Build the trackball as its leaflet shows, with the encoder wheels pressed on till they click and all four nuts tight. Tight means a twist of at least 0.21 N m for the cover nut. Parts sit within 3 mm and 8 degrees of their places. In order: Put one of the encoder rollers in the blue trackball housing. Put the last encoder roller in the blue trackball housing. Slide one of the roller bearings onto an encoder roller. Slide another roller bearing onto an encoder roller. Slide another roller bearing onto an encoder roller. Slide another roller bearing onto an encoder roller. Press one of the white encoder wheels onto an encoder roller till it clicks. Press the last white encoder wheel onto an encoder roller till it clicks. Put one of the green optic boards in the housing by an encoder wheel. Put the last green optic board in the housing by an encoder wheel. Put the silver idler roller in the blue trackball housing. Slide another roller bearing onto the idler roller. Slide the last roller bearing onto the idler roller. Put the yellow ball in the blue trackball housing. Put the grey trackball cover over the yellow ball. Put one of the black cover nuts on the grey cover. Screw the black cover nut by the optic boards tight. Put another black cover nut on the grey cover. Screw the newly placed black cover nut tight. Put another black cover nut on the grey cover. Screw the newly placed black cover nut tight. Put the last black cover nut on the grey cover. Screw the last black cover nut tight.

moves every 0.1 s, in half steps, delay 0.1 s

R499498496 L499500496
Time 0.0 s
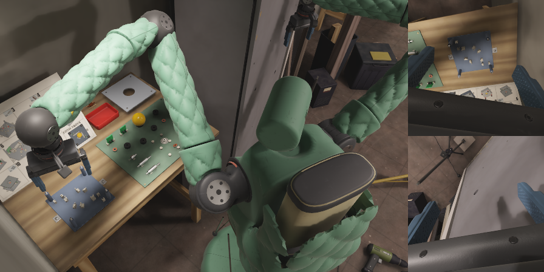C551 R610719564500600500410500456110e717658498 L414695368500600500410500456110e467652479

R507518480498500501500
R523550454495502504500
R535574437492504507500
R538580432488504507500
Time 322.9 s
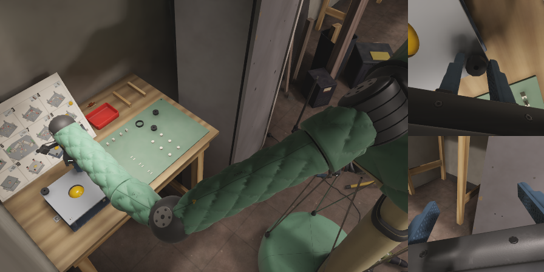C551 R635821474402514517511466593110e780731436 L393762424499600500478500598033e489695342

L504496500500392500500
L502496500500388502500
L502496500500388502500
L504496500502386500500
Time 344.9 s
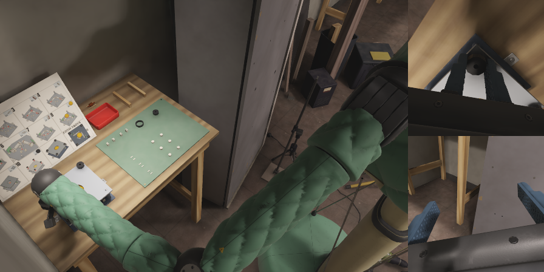C551 R635821474402514517511466593110e780731437 L397761372500600500404500527025e505692308

L504498500500604500500
L504498500500604500500
L504498500500606500500
L502496500500598500500
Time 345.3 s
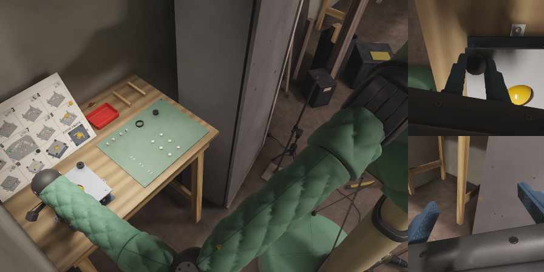C551 R635821474402514517511466593110e780731437 L397761372500600500458499591025e502685305

L502494500500562500500
L502490500
hold
hold
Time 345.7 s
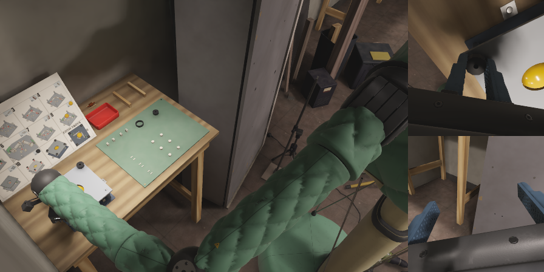C551 R635821474402514517511466593110e780731437 L397761372500600500485500599025e502683305

L504488500500500500510
L504488500500500500508
hold
L504490500
L504498500498474500500
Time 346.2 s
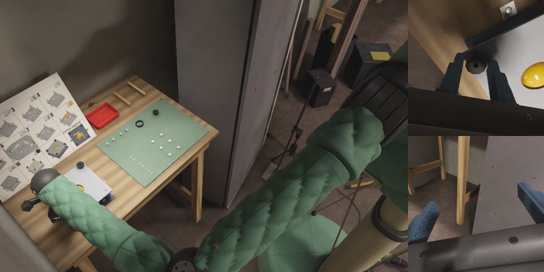C551 R635821474402514517511466593110e780731437 L397760372500600501485499599033e502683304

L502500500500430500500
L502498500500400500500
L502498498500390500500
L502496500500386500500e509536515
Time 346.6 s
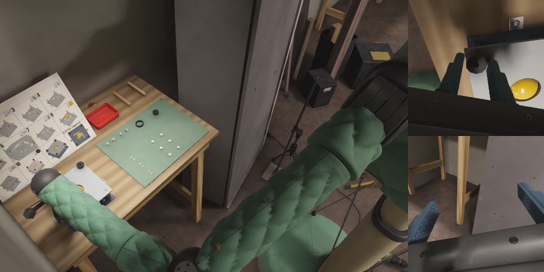C551 R635821474402514517511466593110e780731437 L397760372500600500436500577033e503686306

L504496500500386500500
L504496500500388500500
L504498500498390500500
L504498500498388500500
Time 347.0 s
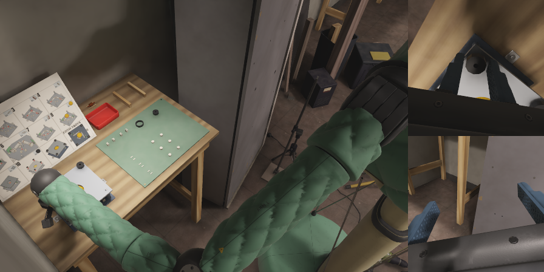C551 R635821474402514517511466593110e780731437 L397760371500600500400500505033e505693308

L502496502500386500500
L502496500500386500500
L502498500500386500500
L504498500500388500500
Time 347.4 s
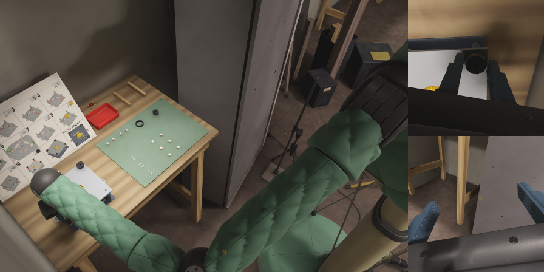C551 R635821474402514517511466593110e780731437 L397761372500600500423500436033e507699311

L504498500500388500500
L502496500500388500500e512550537
L502496500498386500500
L504498500498388500500
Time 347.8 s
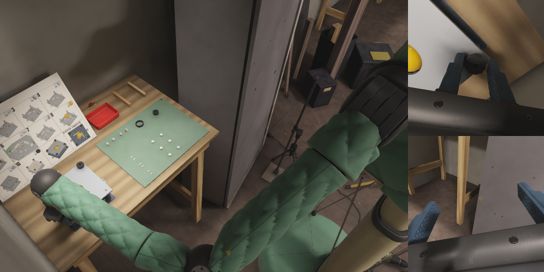C551 R635821474402514517511466593110e780731437 L397761371500600500505500400033e511712319

L502496500500388500500
L502496500500388500500
L504496500498386500500
L504498502498388500500
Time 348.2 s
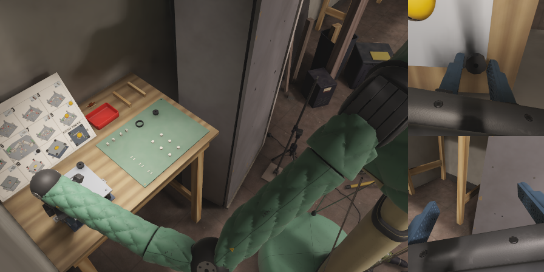C551 R635821474402514517511466593110e780731437 L397761371501600501578500437033e514721328

L502496502498388502500
L502496500498414502500
L502496500500456500500
L504496500500488500500
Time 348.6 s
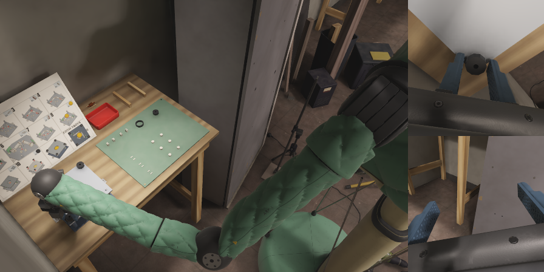C551 R635821474402514517511466593110e780731437 L397761372500600500600500498033e516728337

hold
L502496500500500500467
hold
L502496500
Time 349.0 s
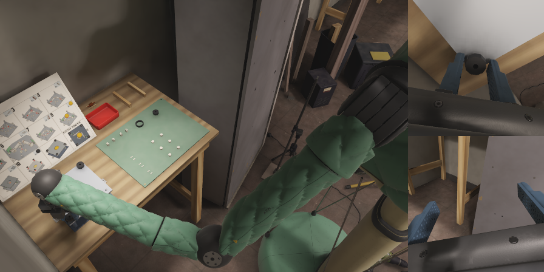C551 R635821474402514517511466593110e780731437 L397761372501600500600499504033e516728338

hold
hold
hold
L502496500500526502500
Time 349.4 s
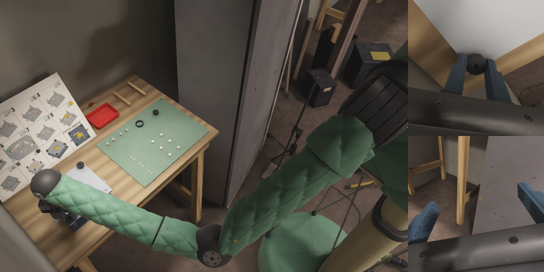C551 R635821474402514517511466593110e780731437 L397761372501600500600499504026e516728338

L502496500500570502500e489470457
L504496500500600500500
L504496498500612500500
L504496500500614500500
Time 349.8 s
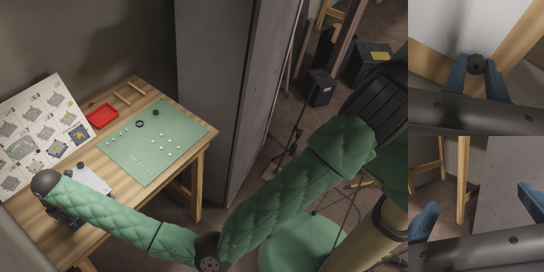C551 R635821474402514517511466593110e780731437 L397761372500600501588500453025e515723330

L504496500500616500500
L504496500500614502500
L504496500500616502500
L504496500500612500500
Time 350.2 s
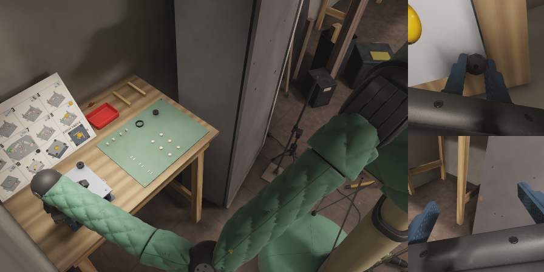C551 R635821474402514517511466593110e780731437 L397761372500600500513500401025e511711318

L504496500500612500500
L504496500500614500500
L504496500500614500500
L504496500500614500500
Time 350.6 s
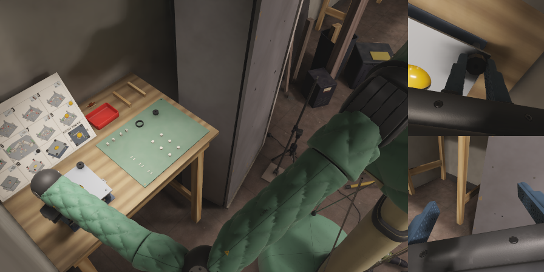C551 R635821474402514517511466593110e780731437 L397761372500600500436500424025e508702312

L504496500500614500500
L504496500500614500500
L504496500500614500500
L504496500500614502500
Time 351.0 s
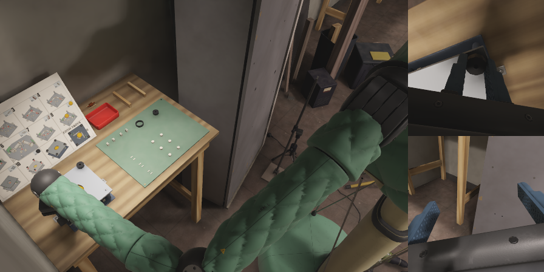C551 R635821474402514517511466593110e780731437 L397761372500600500401501486025e506696309

L504496500500612502500
L504496500500614502500
L502496500500614500500
L502496500500612500500
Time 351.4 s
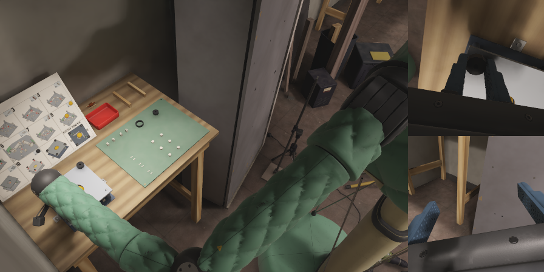C551 R635821474402514517511466593110e780731437 L397761372500600500431500572025e503687306

L502496500500612502500
L502496500500588500500
L504496500500546500500
hold
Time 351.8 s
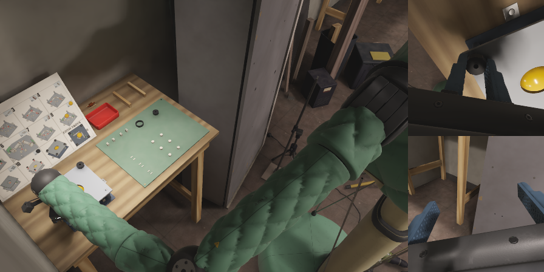C551 R635821474402514517511466593110e780731437 L397761372500600500484500599025e502683305

hold
L502496500500500500510
L502496500500500500508
hold
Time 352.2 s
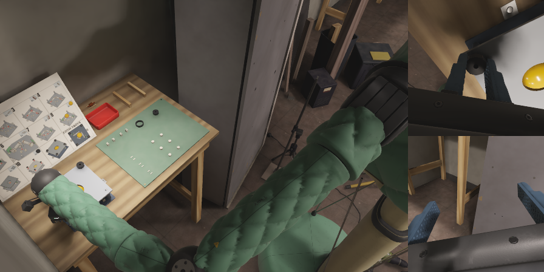C551 R635821474402514517511466593110e780731437 L397761372500600500485500599033e502683305

hold
L504496500500492502500
L504494500500452502500
L504494500500412500500
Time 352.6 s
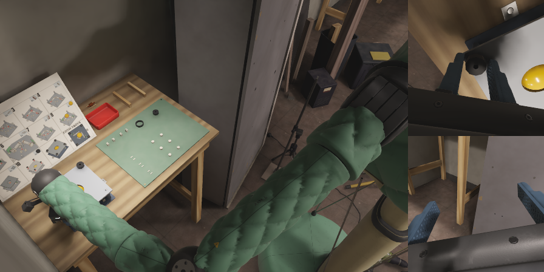C551 R635821474402514517511466593110e780731437 L397761372500600500470500596033e502684305

L502496500500392500500
L502496500500388500500
L502496500500386500500
L504496500500386500500e511538515
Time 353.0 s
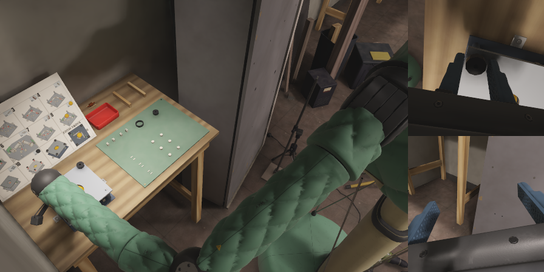C551 R635821474402514517511466593110e780731437 L397761372500600500416500554033e503687306

L504496500500386500500
L504496500500388500500
L502496498498388500500
L502496500498386500500
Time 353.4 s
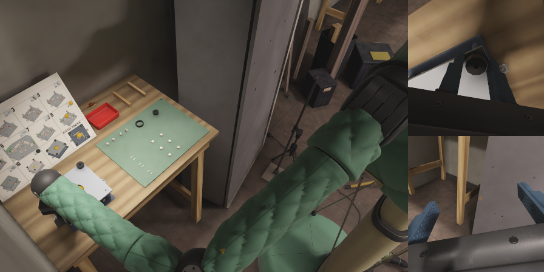C551 R635821474402514517511466593110e780731437 L397761371500600500407500463033e506696309

L502496502500388500500
L504496500500388500500
L504496500500388500500
L504496500498386500500
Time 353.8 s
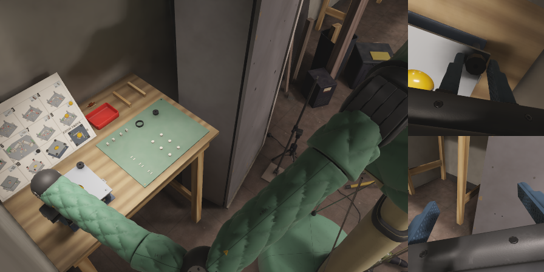C551 R635821474402514517511466593110e780731437 L397761371500600500464500407033e509704313

L502498500498386500500
L502496500500386500500
L502496500500388502500
L502496502498388502500
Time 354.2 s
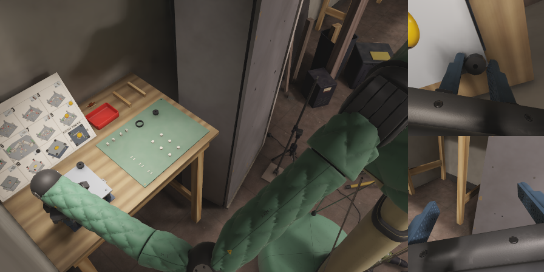C551 R635821474402514517511466593110e780731437 L397761371500600500536500407033e511711319

L504496502498388500500
L504496500500388500500
L502496500500388500500
L502496500500396500500
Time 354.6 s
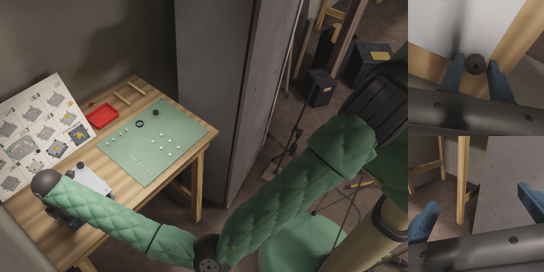C551 R635821474402514517511466593110e780731437 L397761371500600500597500475033e515724331

L504496500498436500500
L504496500498474500500
hold
L502496500500500502467
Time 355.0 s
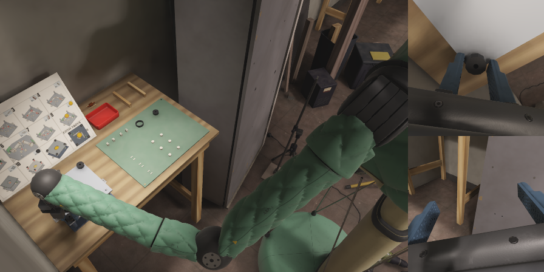C551 R635821474402514517511466593110e780731437 L397761371501600500600499504033e516727336

hold
hold
hold
L504496500500508500500
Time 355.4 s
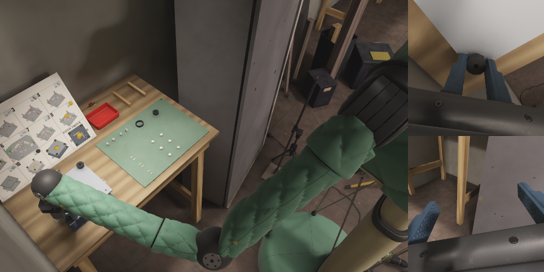C551 R635821474402514517511466593110e780731437 L397761371500600500600500504026e516727336

L502496500500548500500
L502496500500590500500
L504496500500608500500
L504496500500610500500
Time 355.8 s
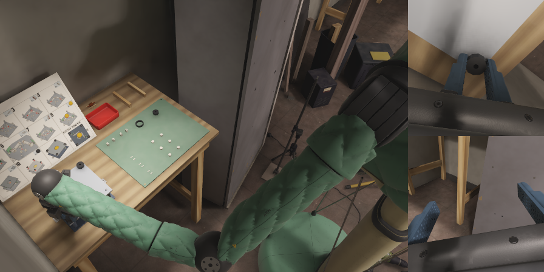C551 R635821474402514517511466593110e780731437 L397761372500600500588500452025e514722328

L504496500500614500500
L504496500498614500500
L504496500498614500500
L504496500500614500500
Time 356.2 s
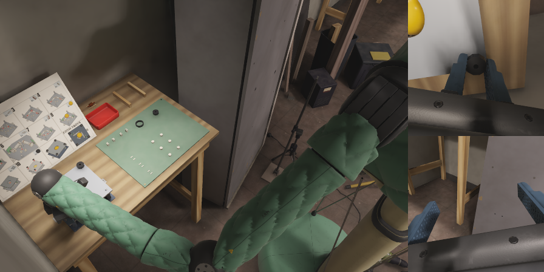C551 R635821474402514517511466593110e780731437 L397761372500600500523500403025e511712319

L504496500500612500500
L504496500500614500500
L504496500500614500500
L504496500498612500500
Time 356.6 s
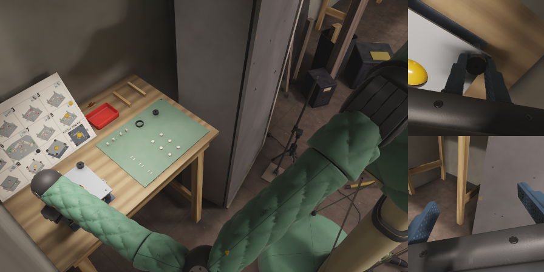C551 R635821474402514517511466593110e780731437 L397761372500600500443501418025e508702312

L504496500498610500500
L504496500500612500500
L504496500500614500500
L504496500500614500500
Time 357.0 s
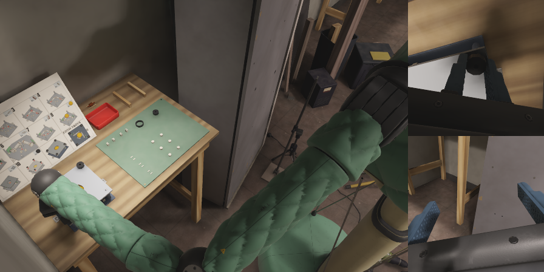C551 R635821474402514517511466593110e780731437 L397761372500600500403500477025e506696309

L504496500500610502500
L504496500500612500500
L504496500500614500500
L502496500500614500500
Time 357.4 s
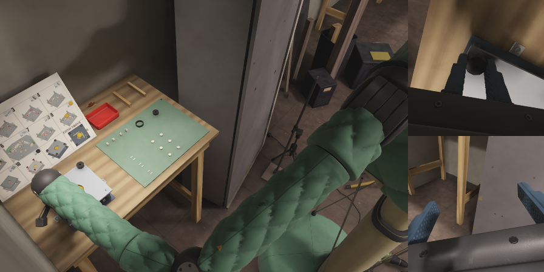C551 R635821474402514517511466593110e780731437 L397761372500600500424500564025e503687306

L502496500500612500500
L502496500502604500500
L502496500502568500500
hold
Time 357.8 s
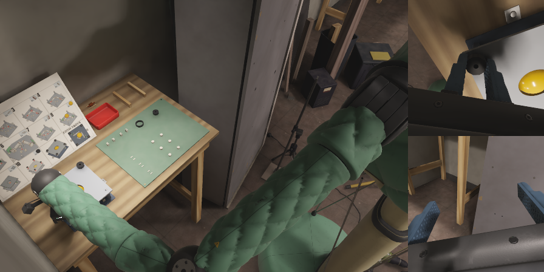C551 R635821474402514517511466593110e780731437 L397762372500600500480500598025e502684306

hold
hold
L502496500502500500510
L502496500502500500508
hold
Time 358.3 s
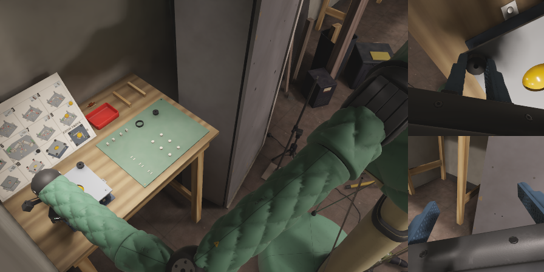C551 R635821474402514517511466593110e780731437 L397762372500600500485500599035e501683305

hold
L504494500500474502500
L504494500500430502500
L504496500500398500500
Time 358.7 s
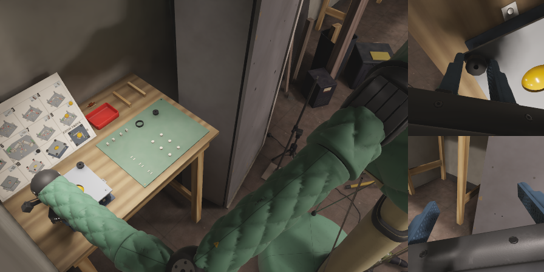C551 R635821474402514517511466593110e780731437 L397761372500600500471500596033e502684305

L504496500500390500500
L502496500498388500500
L502496500500388500500
L502496500500388500500e509540517
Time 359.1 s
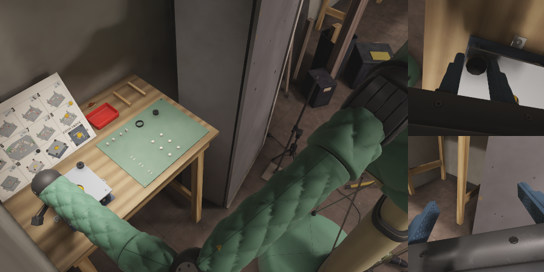C551 R635821474402514517511466593110e780731437 L397761371500600500415500553033e503687306

L504496500500388500500
L504498500500386500500
L502496500500386500500
L504496500500388500500
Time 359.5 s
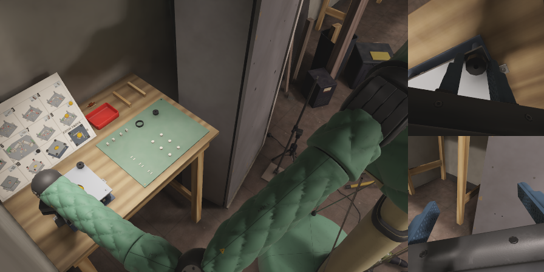C551 R635821474402514517511466593110e780731437 L397762371500600500407500464033e506697309

L504496500500386500500
L502496500498386500500
L502496502498390500500
L502496500500388500500
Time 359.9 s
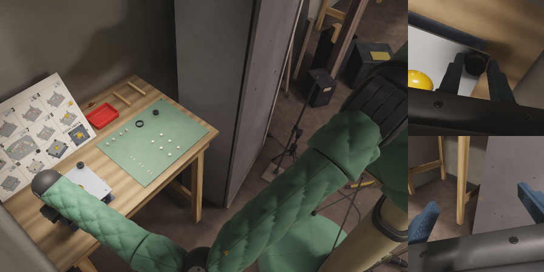C551 R635821474402514517511466593110e780731437 L397762372500600500465500406033e509705314

L504496500500388500500
L504496500500388500500
L502496500500388500500
L502496500498388500500
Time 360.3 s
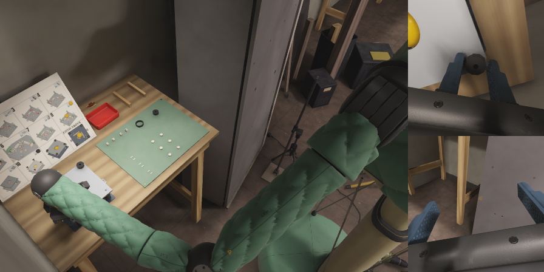C551 R635821474402514517511466593110e780731437 L397762371500600500546500411033e512715321

L502496500498388500500
L504496500500388500500
L504496500500386500500
L502496502498414500500
